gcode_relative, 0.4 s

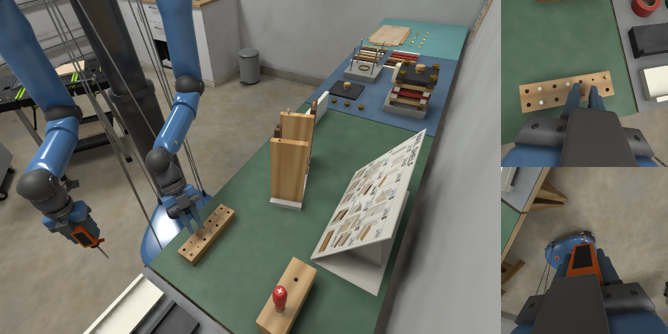R 381 -260 904, 0 0 -100, -14 -99 0, 46. L 495 40 887, 56 11 -82, 18 -98 -1, 20. Base. Camera 983 44 1557, -66 27 -70, 43 90 -7

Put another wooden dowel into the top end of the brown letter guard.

T1 G91 G1 X0.0 Y0.0 Z0.0 A0.0 B0.0 C0.0 S36.7
T2 G91 G1 X0.4 Y-1.7 Z-1.8 A-0.1 B-0.1 C-0.2 S20.1
